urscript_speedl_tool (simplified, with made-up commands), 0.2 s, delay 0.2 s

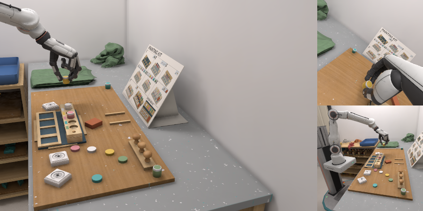R -410 465 1368, 0 100 1, 93 -1 36, 22, tips 22 41 177, 34 84 178, 9 85 178, -15 60 80, -31 59 73. Base. Camera 1416, 2 40 92, 100 -4 0

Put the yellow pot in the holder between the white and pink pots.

speedl(in_tool([-0.228, -0.015, -0.003, 0.00, 0.00, 0.00]), a=5)
rq_move(241)
set_thumb([0.000, 0.000, 0.000])
set_index([0.000, 0.000, 0.000])
set_middle([0.000, 0.000, 0.000])
set_ring([0.000, 0.000, 0.000])
set_little([0.000, 0.000, 0.000])
set_base([0.000, 0.000, 0.00])
